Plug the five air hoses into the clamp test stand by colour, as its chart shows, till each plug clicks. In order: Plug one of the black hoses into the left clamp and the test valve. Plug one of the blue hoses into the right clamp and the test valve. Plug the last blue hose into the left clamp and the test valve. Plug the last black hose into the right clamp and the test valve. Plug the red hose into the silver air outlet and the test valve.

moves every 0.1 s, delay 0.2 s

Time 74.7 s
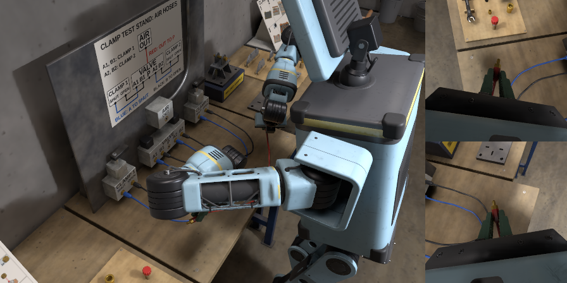C542 R556741539499580560600500502014e581665572 L491741431449580468446500584014e480665389

R470494481499482501500 L492494516501519500500
R469494480500483501500 L492494517501519500500
R465497479500483501500 L490497520500519500500
R460500478500483500500 L488498524500519500500
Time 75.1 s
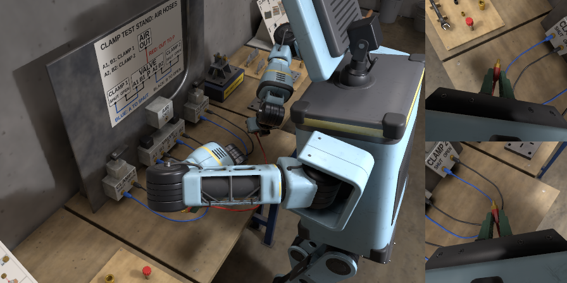C542 R543738531483580557596500528014e573662566 L487738438442580483472500596014e480660389

R455502478499483500500 L486500528501519500500
R452503477499482501500 L485502530501519500500
R450504477500482501500e483497479 L484502532501518500500
R450505477500483501500e483498479 L484502532501518500500e500504499
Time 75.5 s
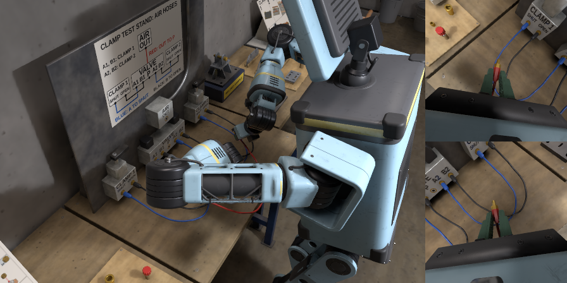C542 R526738521470580552586500551014e565660558 L482738448440580500501500600014e480657389

R450507482499483501500 L481504532501519500500e500507497
R451511488499484500500 L478508530501518500500
R453515499500485501500 L473509530501516500500
R458521508499487501500 L471513527500514500500
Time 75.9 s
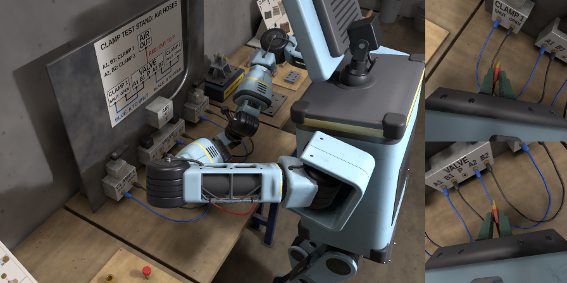C542 R505740512457580542570500571014e558660550 L474739461442580517528500596014e480658390

R462524515499489501500 L469513525501512500500
R467523518499492500500 L469511521501508500500
R473519517500496500500 L474508516501504499500
R477515515 L480505513
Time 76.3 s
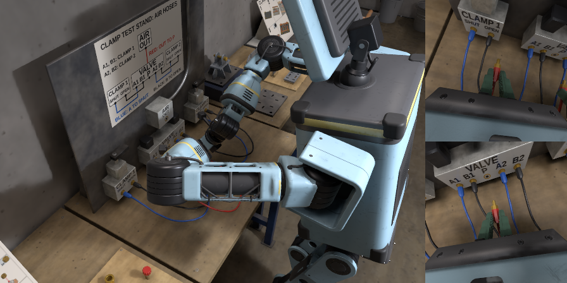C542 R486748514450580533555500584014e557666546 L462744473447580529549500587014e480659393

R483510512 L487502508500500500500
R488506509 L492501505
R492503506 L495501503
R496502503
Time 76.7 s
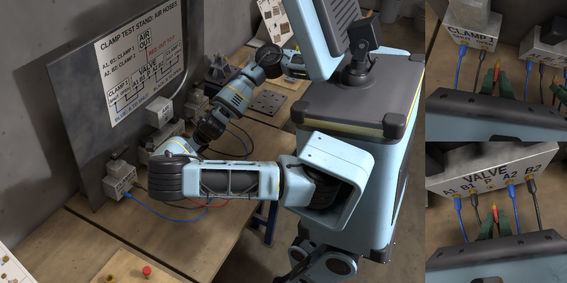C542 R475755520449580531552500586014e556671544 L452746479449580531552500586014e480660397

R498500501 L499500501
hold
hold
hold
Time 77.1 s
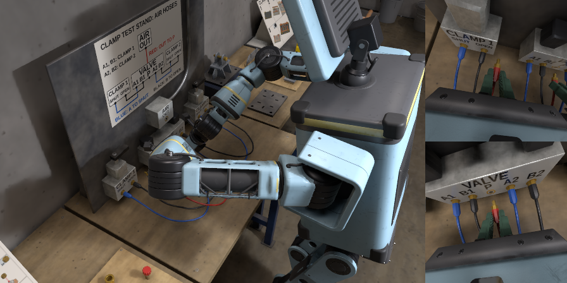C542 R473756521449580531552500586014e555672543 L451747480448580531552500586014e480661398

R497499501
R494498503
R493498503
R492498504
R492499504
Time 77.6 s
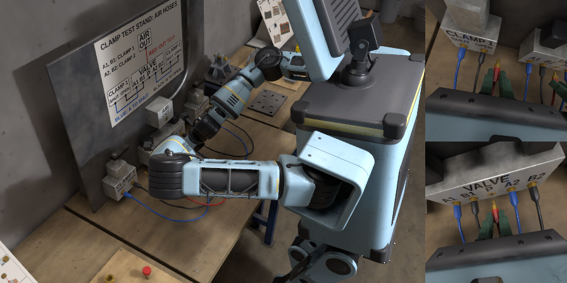C542 R472755522449580531552500585014e555672542 L451747480448580531552500586014e480661398

R492500504
R494500504
R495499503
R496500502
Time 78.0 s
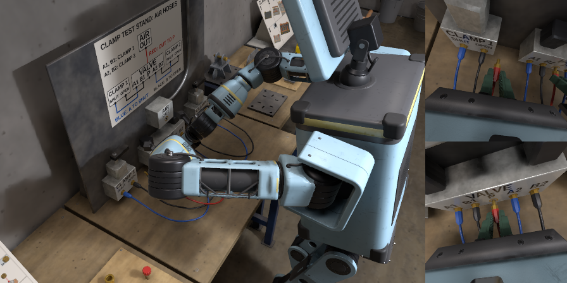C542 R468755524449580531552500586014e554673541 L451747480448580531552500586014e480661398

hold
hold
hold
R495500503
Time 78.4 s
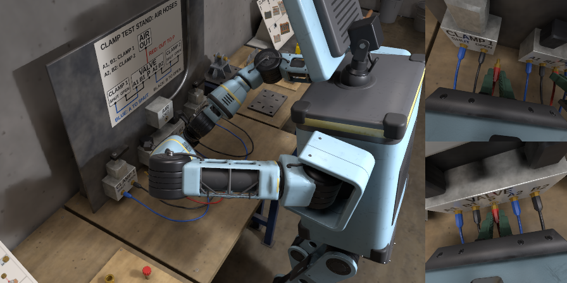C542 R467755524449580531552500585014e554673540 L451746480448580531552500586014e480661398

R492500505
R490500506e497499496
R488500507e497500496 Le500497501
R489499507e499501497
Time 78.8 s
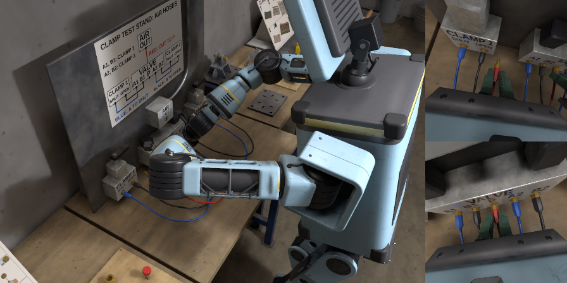C542 R467755525450581531552500585014e554674540 L451746480448580531552500586014e480661398

hold
R495499503
R498499501
R501499499
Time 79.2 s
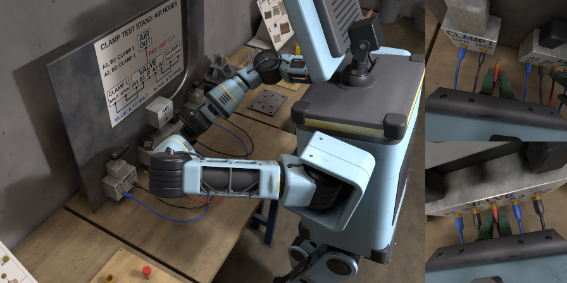C542 R466755525451582530552500585014e553674539 L451746480448580531552500586014e480660398

R504499498
R504499497
hold
hold
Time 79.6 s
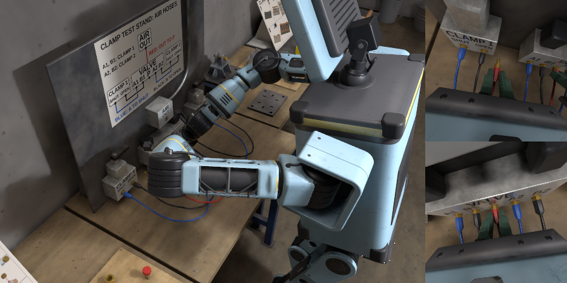C542 R466755525449580531552500586014e554673540 L450747480448580531552500586014e480660398

R504499497500500500516
hold
hold
L500500500
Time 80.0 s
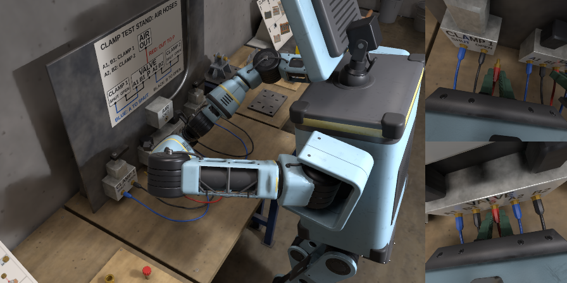C542 R466755525448580531552500586023e554673540 L451747480448580531552500586014e480660398

hold
hold
hold
R502497499 L501497499
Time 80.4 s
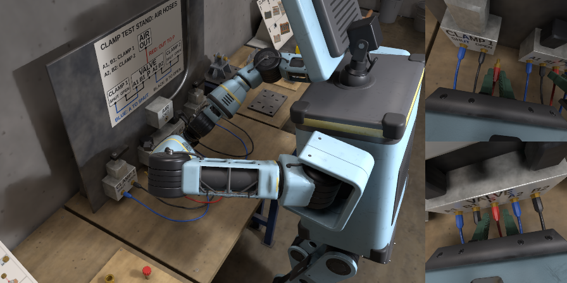C542 R467755525448580531552500586030e554673540 L451747480449580531552500586014e480660398

R504494498 L503495498
R508488498 L506492499
R512483499 L508489501
R517476506 L512484508
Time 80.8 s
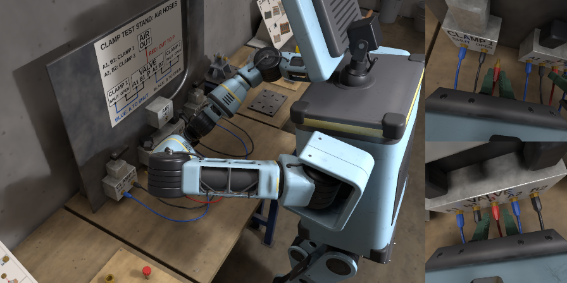C542 R468753524448580531552500585030e554672541 L451746479449580531552500586014e480659398

R522473514 L516482516
R525472524e520471530 L520481525
R528471531 L521480532
R529471534 L521479535
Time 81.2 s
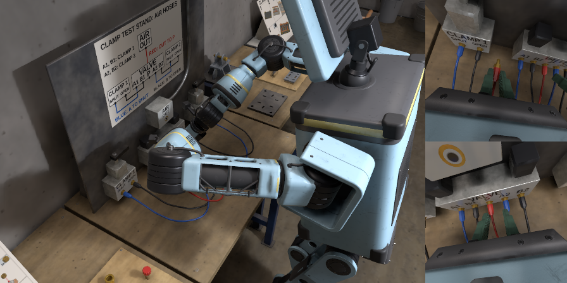C542 R475744527448579531552500586030e558663549 L456739483448580531552500586014e480656399

R529470536 L522479536
R529470536 L522480536
R529470535 L521480536e511489534
R527473532 L520481535
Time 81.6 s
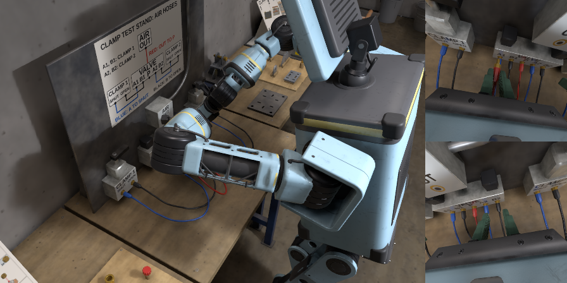C542 R487731541448580531552501586030e571652564 L466731497448580531552500586014e482652412

R523476529 L517483533
R517482522 L509488527
R511487514 L502491522
R505494507 L497495515
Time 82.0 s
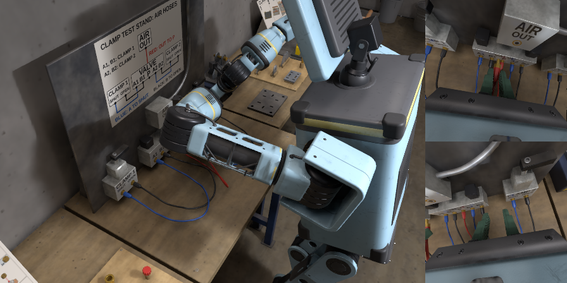C542 R498719555448580531552501586030e587644574 L474723512448580531551500586014e487649426

R501498503 L494498510
R500500501 L494500506
L497500505
L499500503500501500500
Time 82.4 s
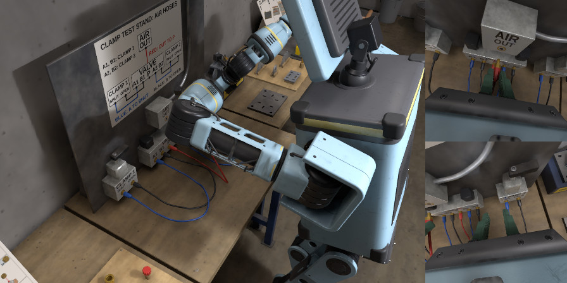C542 R501716559448580531552500586030e592642576 L474720520448580531551500586014e489649431

hold
hold
hold
L497500501
